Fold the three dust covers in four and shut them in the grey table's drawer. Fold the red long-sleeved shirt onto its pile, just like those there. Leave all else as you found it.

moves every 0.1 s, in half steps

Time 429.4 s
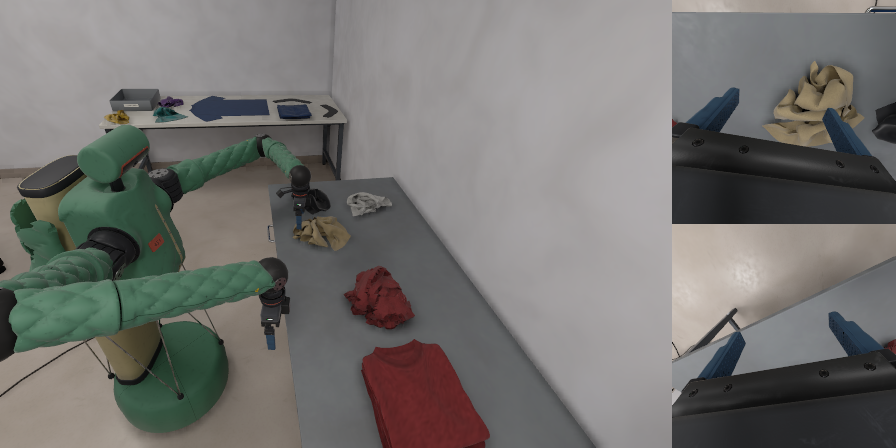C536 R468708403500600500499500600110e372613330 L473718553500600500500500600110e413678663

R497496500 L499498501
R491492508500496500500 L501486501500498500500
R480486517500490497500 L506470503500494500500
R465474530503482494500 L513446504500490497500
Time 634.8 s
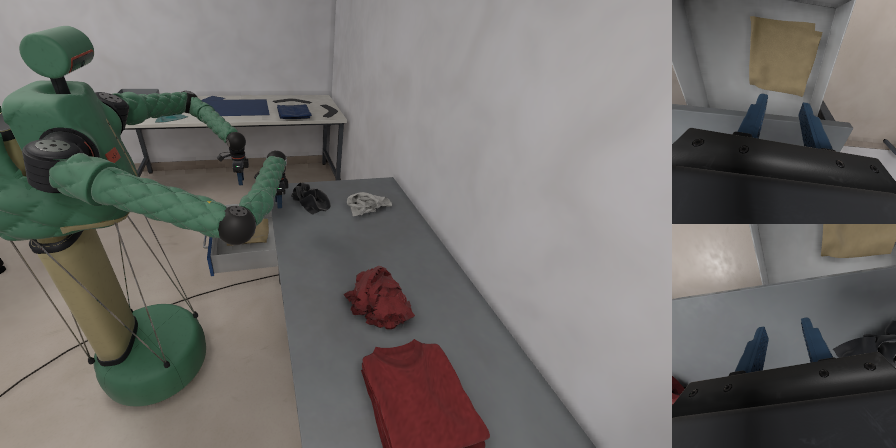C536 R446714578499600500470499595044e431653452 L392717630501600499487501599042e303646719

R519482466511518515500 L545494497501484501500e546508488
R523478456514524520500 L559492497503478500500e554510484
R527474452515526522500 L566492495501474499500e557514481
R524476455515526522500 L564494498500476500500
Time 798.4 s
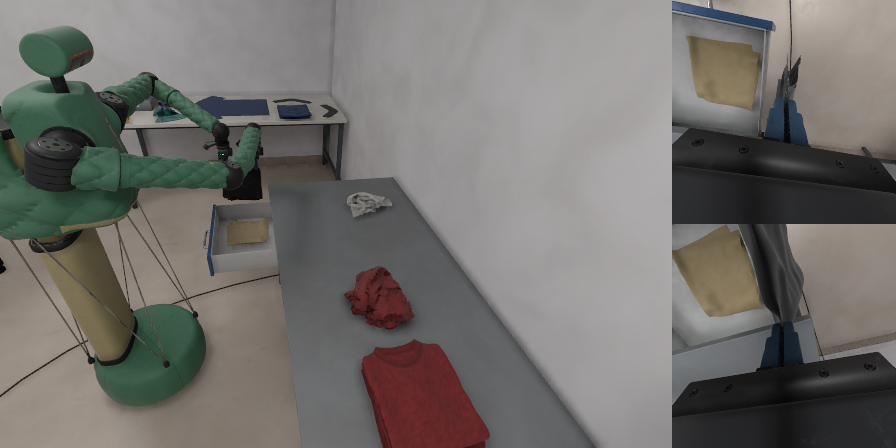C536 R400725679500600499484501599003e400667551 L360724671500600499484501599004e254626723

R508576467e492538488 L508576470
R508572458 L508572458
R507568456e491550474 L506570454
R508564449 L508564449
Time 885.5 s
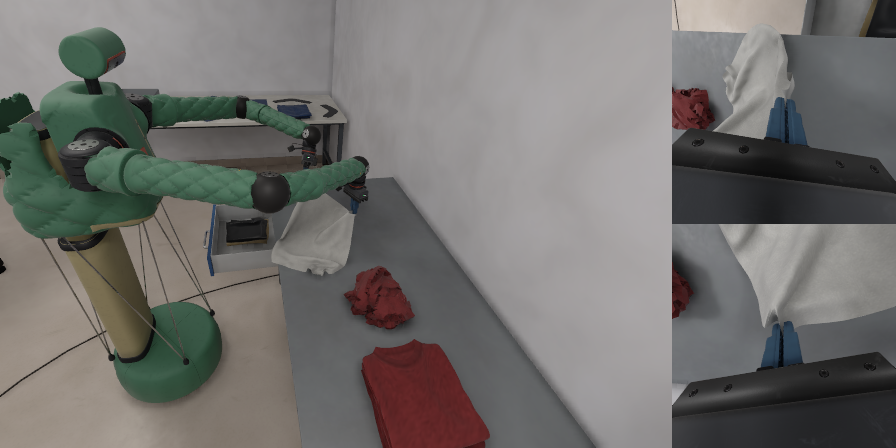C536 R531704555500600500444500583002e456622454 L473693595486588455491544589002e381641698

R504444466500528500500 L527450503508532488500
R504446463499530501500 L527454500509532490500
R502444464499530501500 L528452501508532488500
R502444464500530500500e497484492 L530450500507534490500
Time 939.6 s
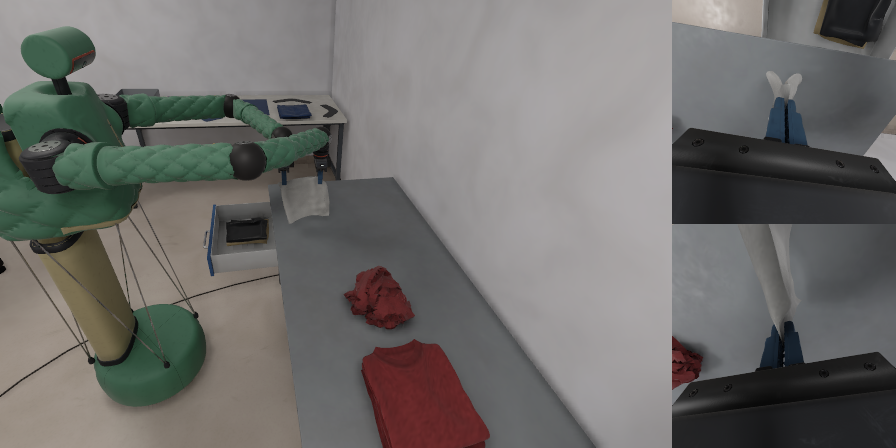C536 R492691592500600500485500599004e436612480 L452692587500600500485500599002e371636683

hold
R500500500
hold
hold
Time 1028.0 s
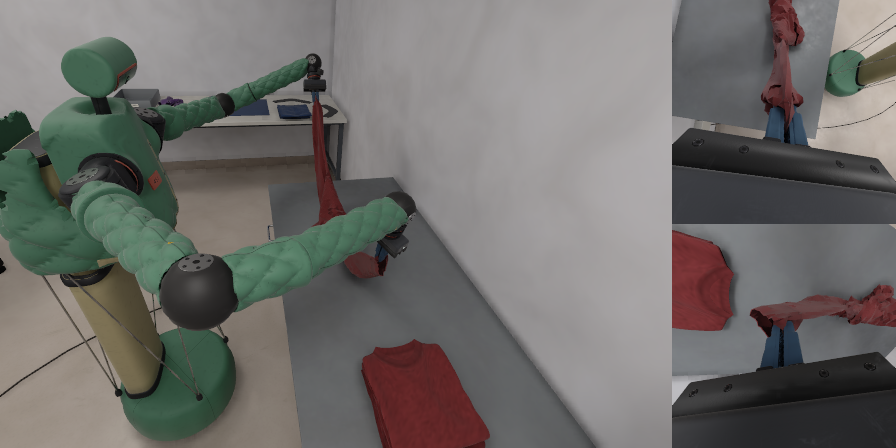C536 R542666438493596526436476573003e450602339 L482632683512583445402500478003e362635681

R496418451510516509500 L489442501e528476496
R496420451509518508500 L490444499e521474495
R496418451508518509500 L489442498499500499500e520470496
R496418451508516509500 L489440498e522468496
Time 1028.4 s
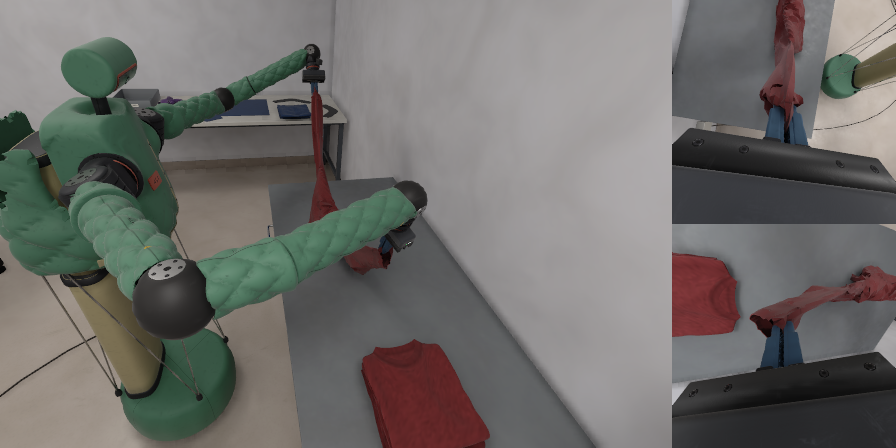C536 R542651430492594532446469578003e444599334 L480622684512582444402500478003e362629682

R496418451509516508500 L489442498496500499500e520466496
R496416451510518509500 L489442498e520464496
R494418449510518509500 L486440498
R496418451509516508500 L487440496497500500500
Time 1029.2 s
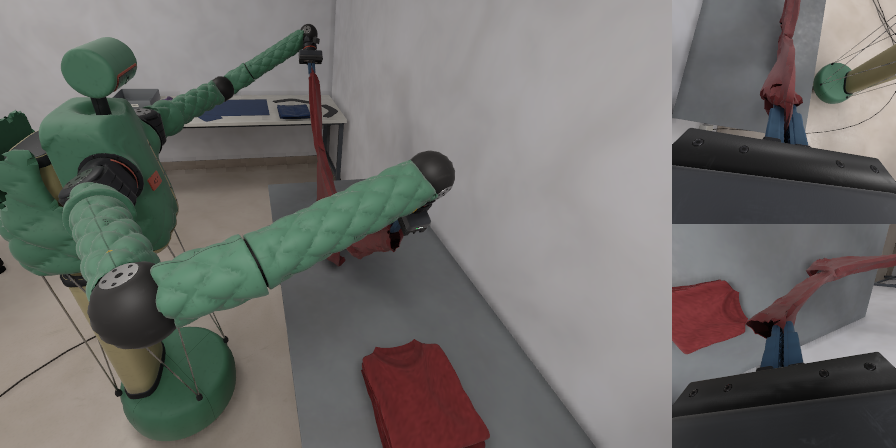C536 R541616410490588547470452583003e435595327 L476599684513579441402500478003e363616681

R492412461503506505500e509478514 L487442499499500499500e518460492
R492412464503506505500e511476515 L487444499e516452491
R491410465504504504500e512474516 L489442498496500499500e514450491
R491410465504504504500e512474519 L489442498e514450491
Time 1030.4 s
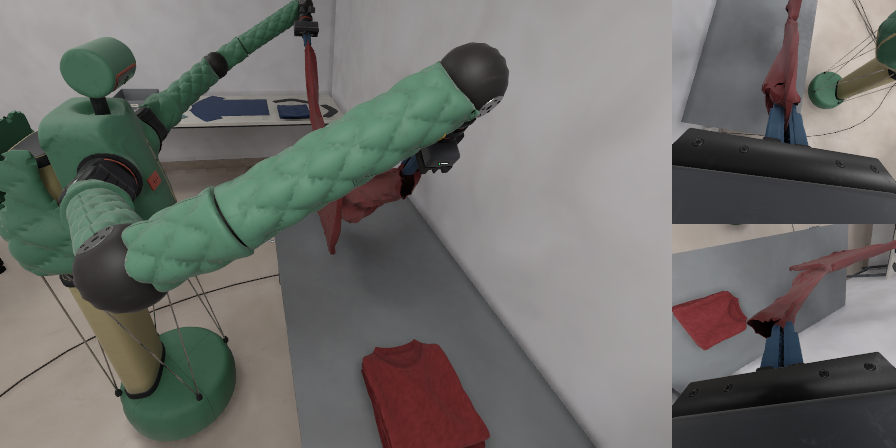C536 R537570391488583555482444581003e434582331 L471570684514577437402500478003e360590678

hold
hold
hold
hold
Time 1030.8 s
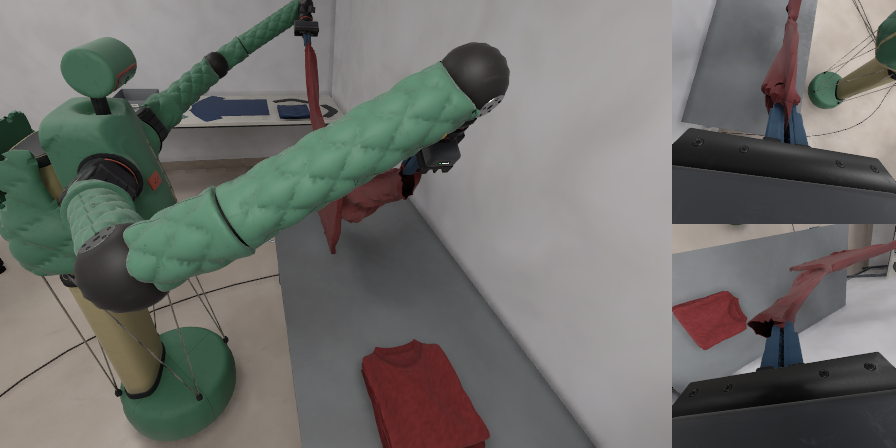C536 R537570391488583555482444581003e434582331 L471570684514577437402500478003e360590678

hold
hold
R497496497
hold
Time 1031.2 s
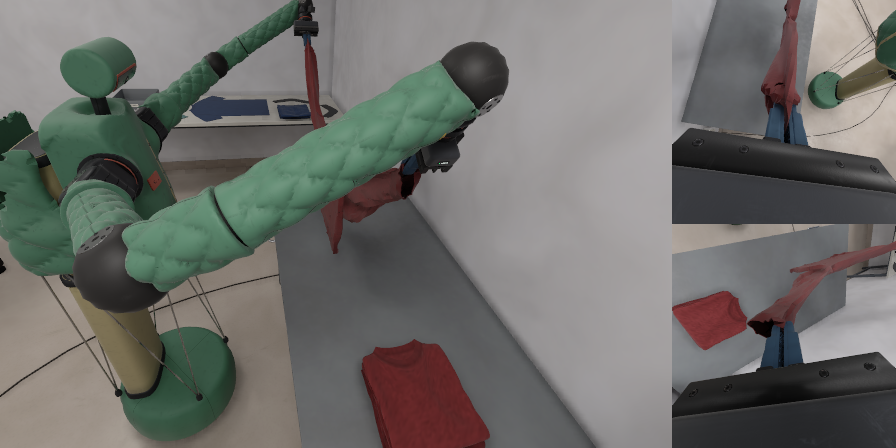C536 R537570391488583555482444581003e434582331 L471570684514577437402500478003e360590678

hold
hold
hold
hold
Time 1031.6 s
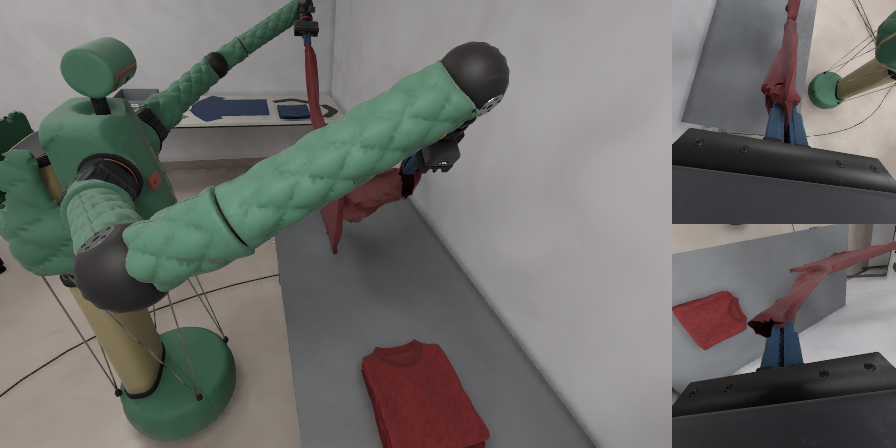C536 R537570391488583555482444581003e434582331 L471570684514577437402500478003e360590678

hold
hold
hold
hold
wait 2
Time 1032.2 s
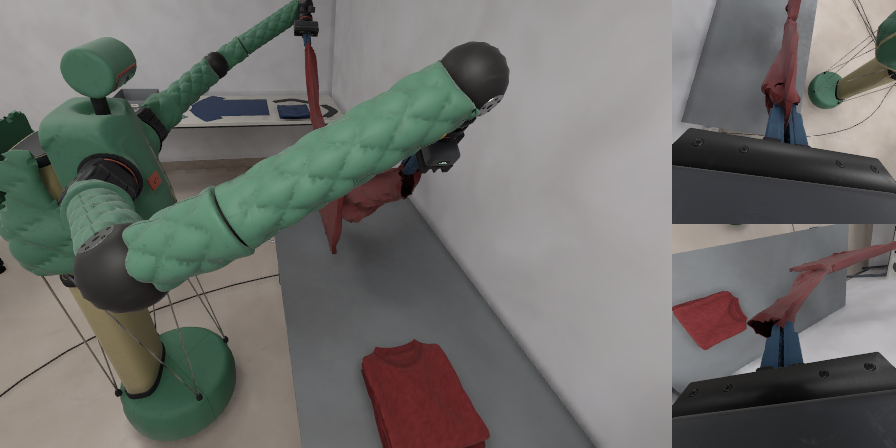C536 R537570391488583555482444581003e434582331 L471570684514577437402500478003e360590678

hold
hold
hold
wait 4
R514504502500502494500 L514504502505498494500
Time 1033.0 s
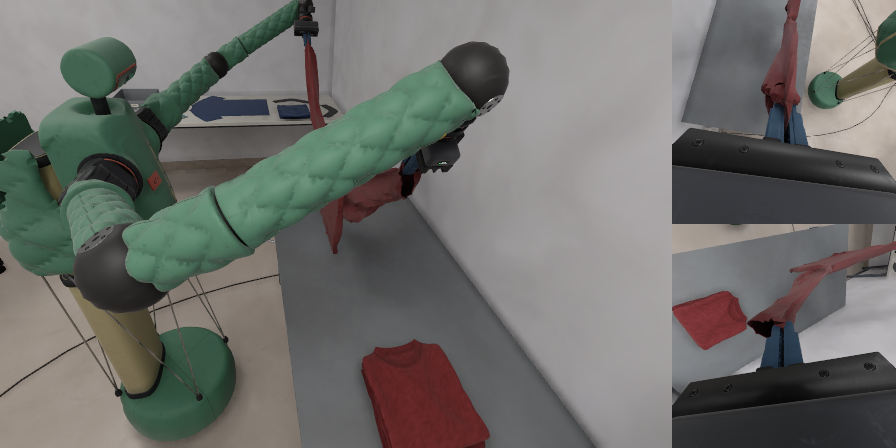C536 R537570391488583555481444581003e434582331 L471570684514577437402500478003e360590678

R536512508498504485500 L534512507511496488500
R560524514494508476500 L557522511516492482500
R579532517493510469500 L575528516520490478500
R586534518492510466500e528500522 L583530518524488476500e533498487
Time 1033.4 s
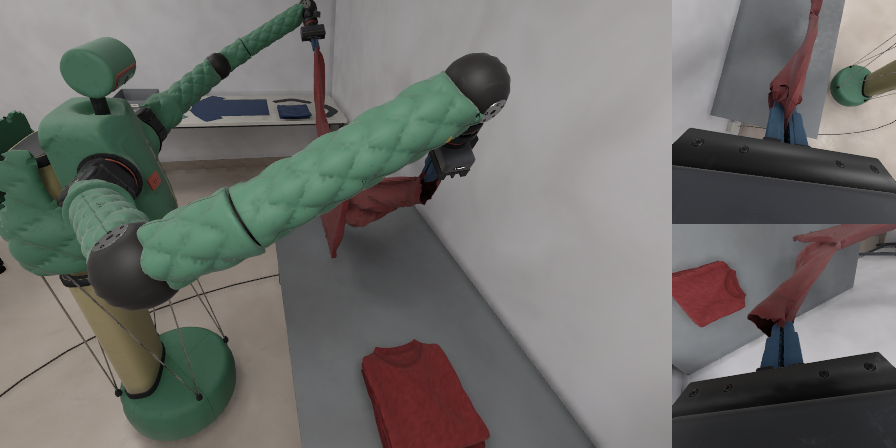C536 R549575394503585552477450583003e437582333 L482575686526580446404513474003e363591678

R586532518494510465500e525500523 L583530518525488474500
R586532518494510462500e527504521 L582528517525488472500
R584530517494510462500e528508522 L579528517525488472500
R586528518492510464500e530506527 L582528517525488472500
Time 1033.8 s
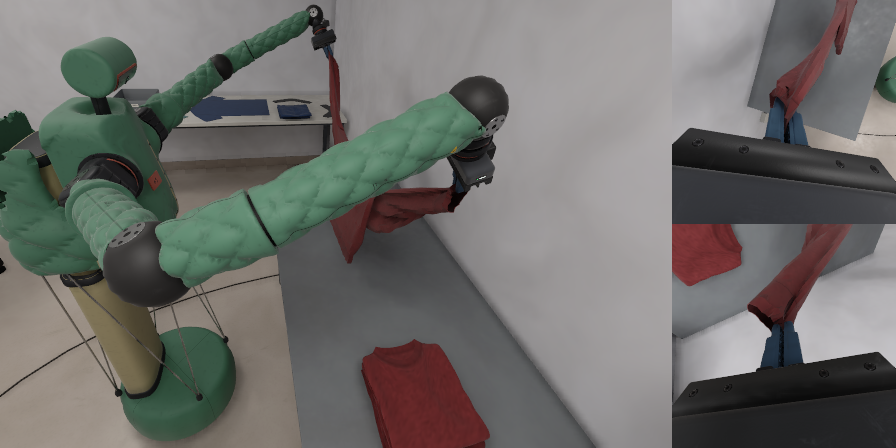C536 R569583398529583547471461588003e440583335 L502582690546582465412537471003e365591677

R586530518492512464500 L582528519525488472500
R589530518492512464500 L585528519525488472500
R584530517494512462500 L585528519527488473500
R580536515494510465500e531516522 L582528517527488473500e536512487
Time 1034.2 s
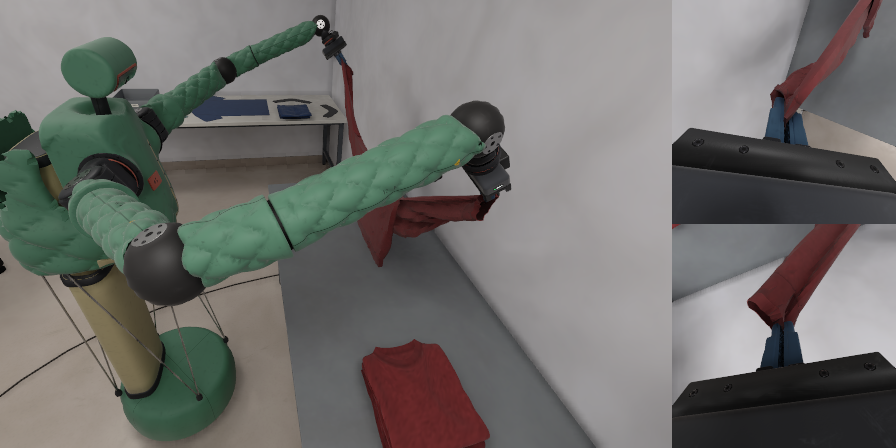C536 R587590403552576539470473592003e444586338 L520589695563576484423558473003e369594677

R567544512494510468500e524518519 L572534516524488473500
R544558507497506479500e522524514 L552546511516492479500
R519568503e519530509 L527562506508496491500
R493574496497502500500e511528502 L503572500
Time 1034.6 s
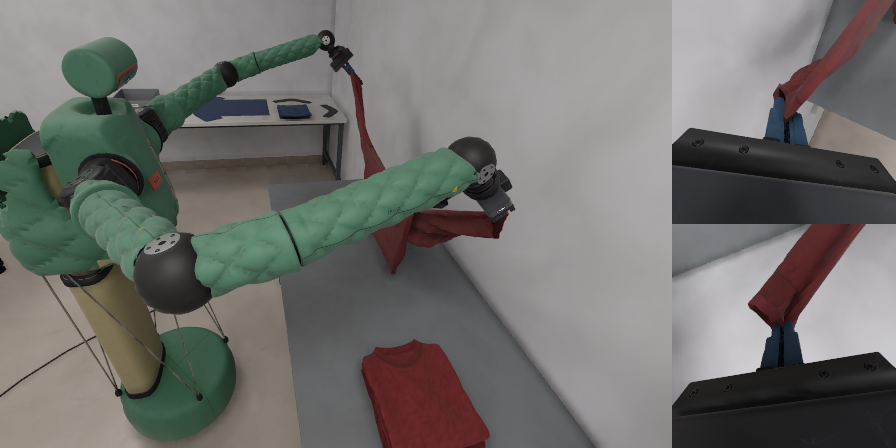C536 R596603404562570536470479593003e445590338 L530601697571570494431568476003e370598677

R470572492495500506500e503526494 L483574495501500501500
R444558485493500510500e488518484 L453566490502500510500
R424548480492500515500e483512480 L430554486501500517500
R414544479490500518500e479510479 L417544479501500520500
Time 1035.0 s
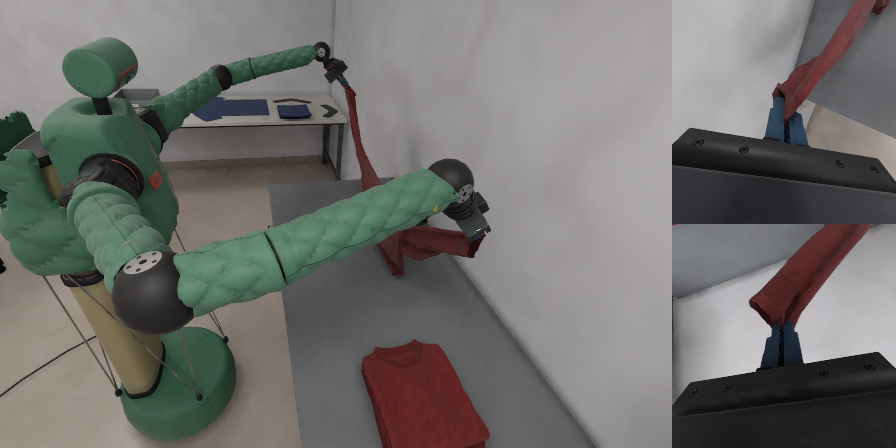C536 R584616402556577532472481594003e440594332 L520614695565576495426563476003e362603680

R412548478490500520500e480514480 L413546481501500523500
R420552479491500519500e482516481 L418550481500500521500
R424560480494500516500e480518480 L422558482498500520500
R430566483495500514500e476518479 L428564481498502517500
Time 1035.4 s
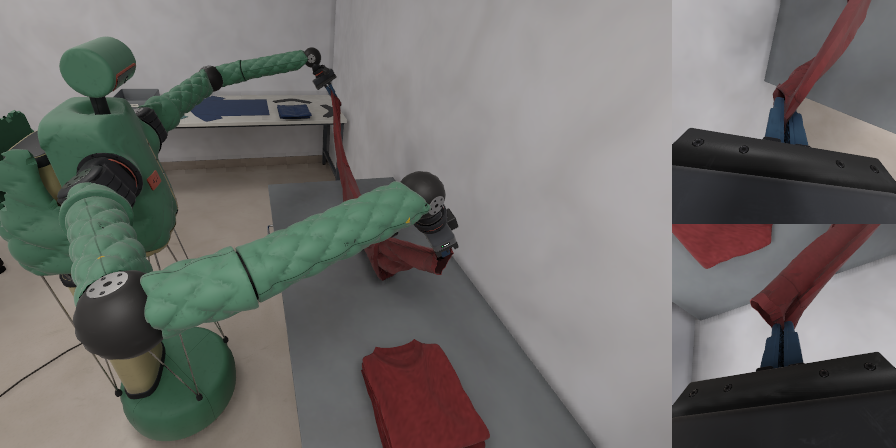C536 R568627398547584527474483595003e432597325 L504626691555584496418552476003e351606683

R430570483496498513500 L427568483498502514500
R431568484496498513500 L428566484496502513500
R430568483496500513500 L428568484496502513500
R430568483496500513500 L430568483496502513500
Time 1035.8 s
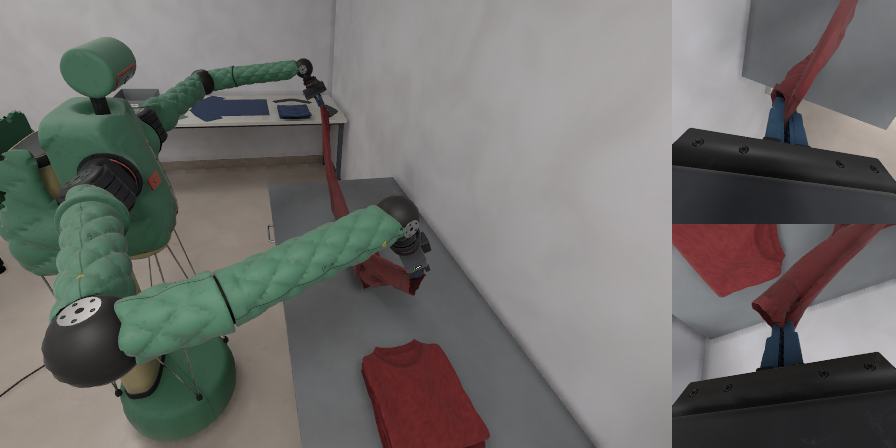C536 R555642395539588525475484595003e424603318 L490640688547588494414545477003e340611685

R432568483496498513500 L430568483499500513500
R434566484495498512500 L431568484499500513500
R432566483495500512500e478516486 L431568484496502513500
R432566483496500513500e474514484 L431568484496502513500
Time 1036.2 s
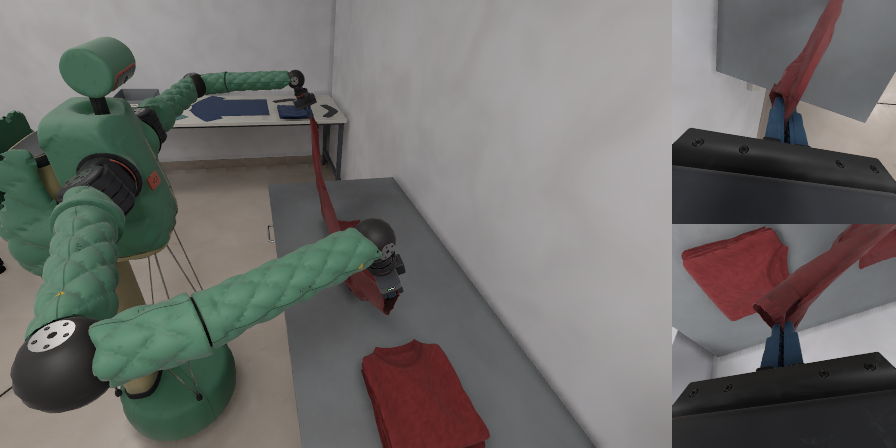C536 R541656392532592523476485596003e416609313 L476655685539592493410537477003e329616686

R434566484498498511500 L431566484496502513500
R432568483496498513500 L431566484496500513500e469512499
R431568484496500513500 L431568484498500514500e469506499
R431570484496500513500 L431568484499502513500
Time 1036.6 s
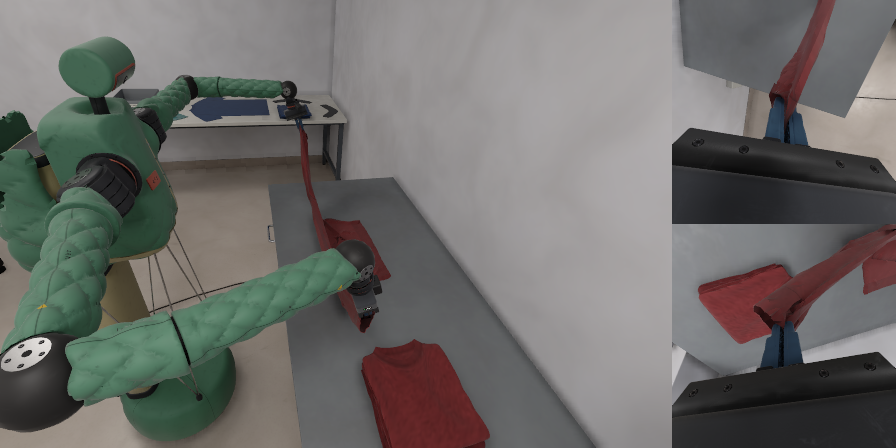C536 R528670389524595521476485596003e409613309 L463669682531595491407528477003e319619686

R432568483495498512500 L431570484499502513500
R432566483495498512500 L431566484498500511500
R431568484496500513500 L431568484496500513500
R434568487498500511500 L433568485496502513500
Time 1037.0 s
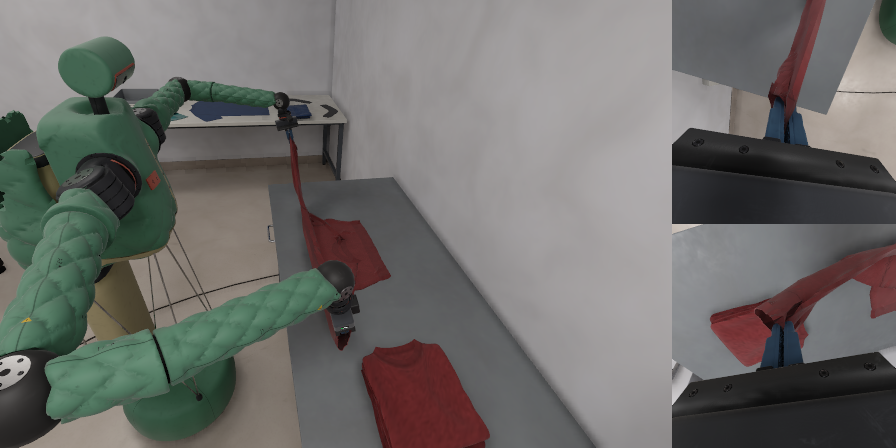C536 R514685386516597519477485596003e402618306 L449684679523597490405520477003e311622685

R440570486496500510500 L437570484499502513500
R449576492496498510500 L447576482501500511500
R457580497495498509500 L459580482499500510500
R469586502493500507500 L474584484500500508500
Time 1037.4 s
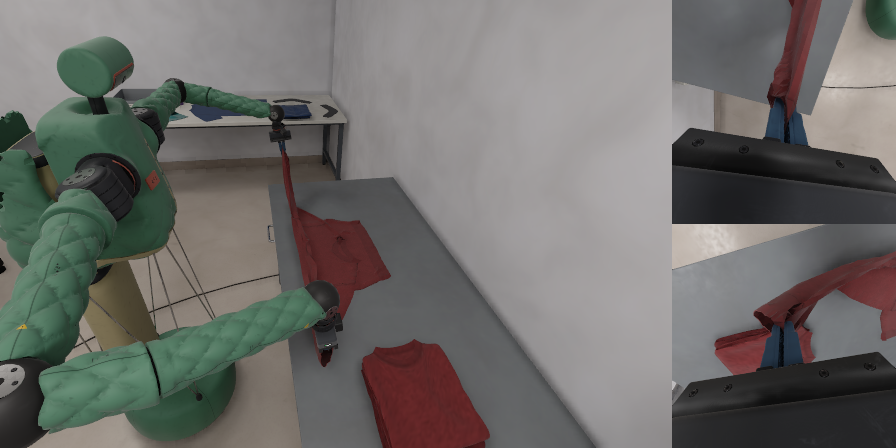C536 R505701385509598516477487596003e398621304 L439700676515598490403513477003e306623685

R479588505495500506500 L484588485503500508500
R484590509495500506500 L488592484503500508500
R484582509496500504500e542496516 L488584484502502507500e527508503
R488552505496500502500 L491554489e526506504
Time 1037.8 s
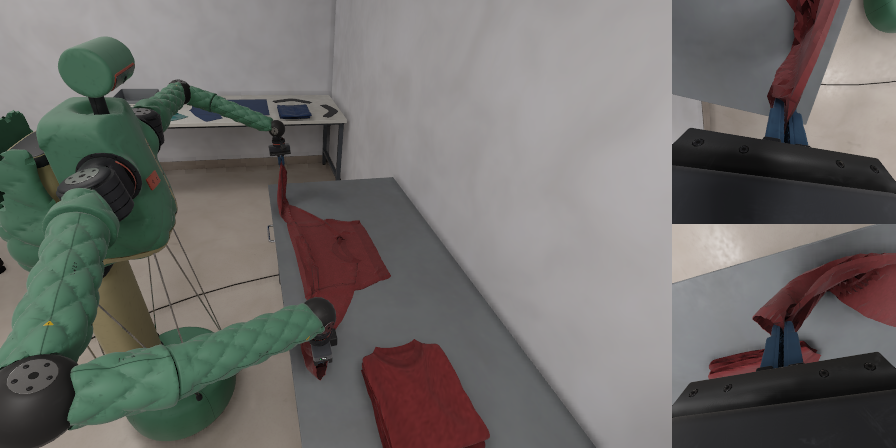C536 R502719387505599512478489597003e404622307 L437718673510599491403508478003e310625685

R494516500 L494518495e517502505
R496498499 Le513500504
hold
hold
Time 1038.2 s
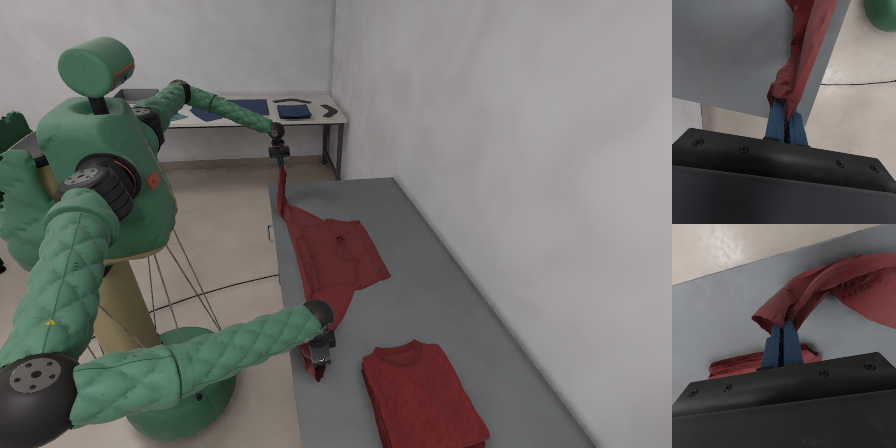C536 R501720387506599511478490597003e404622307 L436719672510599492403508478003e311625685

R493534505499500501500 L497534492502500504500
R489572512496500504500 L495572485505500507500
R485592519489500506500 L497592476508500509500
R490584523486500506500 L501586474509500511500e571512505
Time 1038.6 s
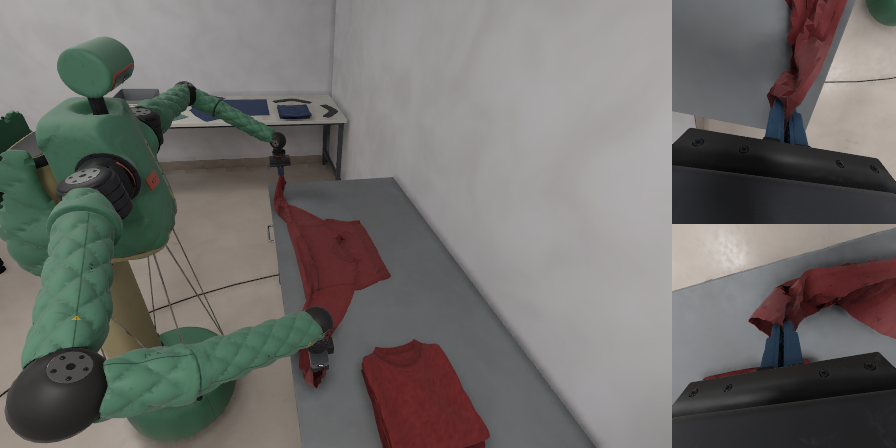C536 R500734389502600506478494597003e412622310 L436733669505600495402504478003e317626686

R490566523486500506500 L501568474509500511500e570508503
R491548519489500503500 L500546479509500508500e558508501
R492524509e532514518 L498522487e538508499
Le521502500
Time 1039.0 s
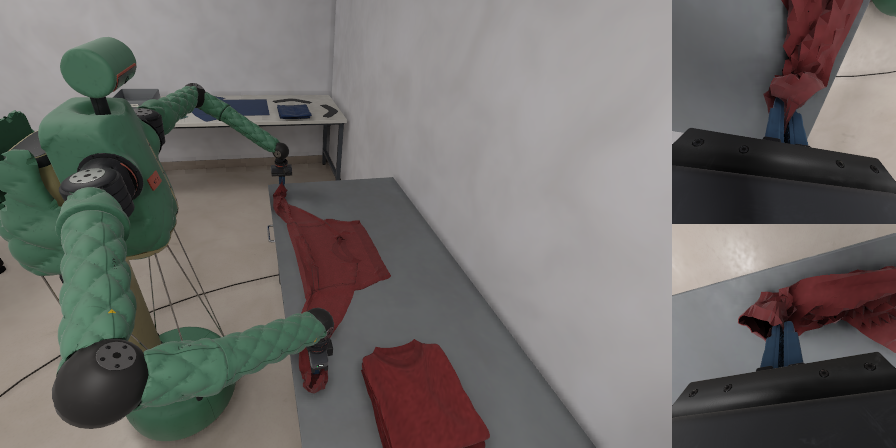C536 R499743393500600500478500598003e421624315 L437743666500600500402500478003e326628686

hold
L497496497
hold
R501502501 L500502500
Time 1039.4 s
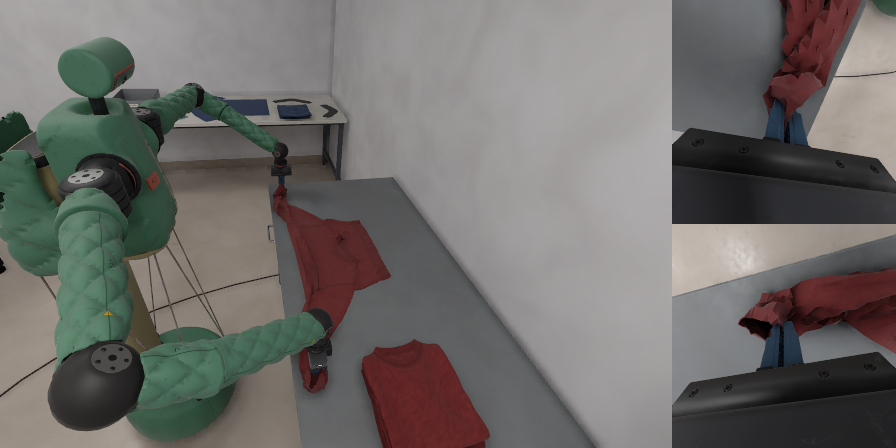C536 R498742393500600500478500598003e420625315 L437742666500600500402500478003e326628686

R499516504 L499512504
R496532507500500500537e522520514 L496522507500500500540
R496528504e521520513 L495518506500500500540
Re513514509 L497506503501500499540
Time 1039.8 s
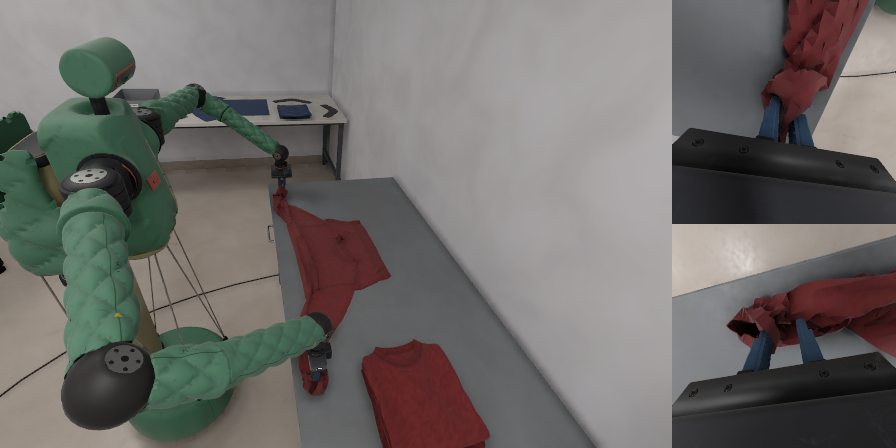C536 R498748394500600500478500598040e422627316 L437746667500600500402500478023e328628686

R499496501 L497498500501500499532
hold
hold
R499496499 L500494500
